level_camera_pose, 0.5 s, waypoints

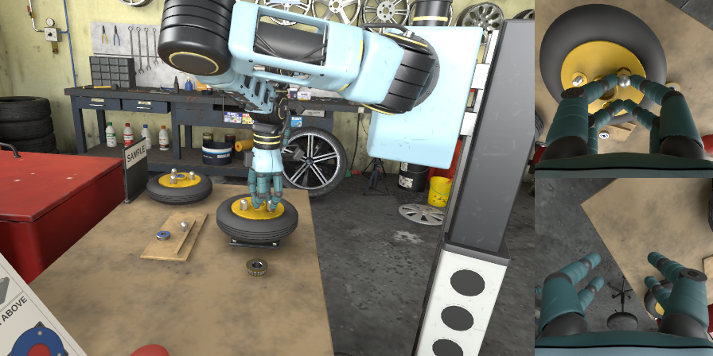R 37 255 1047, 0 100 0, -49 0 -87, 58, tips 18 -37 131, 19 37 131, -19 37 131, -19 -37 131. L 8 322 734, 0 100 0, 34 0 -94, 12, tips 18 14 131, 19 -14 131, -19 -6 128, -19 6 128. Base. Camera 426, 2 34 94, 100 -5 0
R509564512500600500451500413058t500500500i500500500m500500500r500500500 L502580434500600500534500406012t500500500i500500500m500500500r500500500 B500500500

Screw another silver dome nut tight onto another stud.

Rt500499500r500499500 L502580435500600500502500400000t500497499i500506498m500502499r500499499
